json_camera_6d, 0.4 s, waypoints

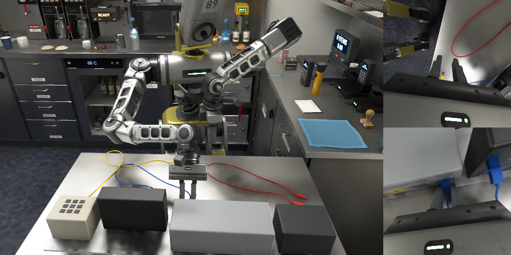R -12 227 851, -2 100 -6, -100 -2 6, 19. L 74 37 1038, 2 86 51, 4 51 -86, 26. Base. Camera 676, -1 -86 -52
{"right": {"position": [-0.012, 0.227, 0.851], "rotation": [-0.060, -0.065, -0.996, -0.998, -0.019, 0.062], "gripper": 0.019}, "left": {"position": [0.074, 0.037, 1.038], "rotation": [0.999, -0.034, 0.024, 0.038, 0.514, -0.857], "gripper": 0.026}, "base": [0.000, 0.000, 0.000]}

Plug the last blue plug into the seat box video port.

{"right": {"position": [-0.011, 0.226, 0.852], "rotation": [-0.060, -0.065, -0.996, -0.998, -0.019, 0.062], "gripper": 0.033}, "left": {"position": [0.074, 0.037, 1.038], "rotation": [0.999, -0.033, 0.025, 0.038, 0.513, -0.857], "gripper": 0.026}, "base": [0.000, 0.000, 0.000]}
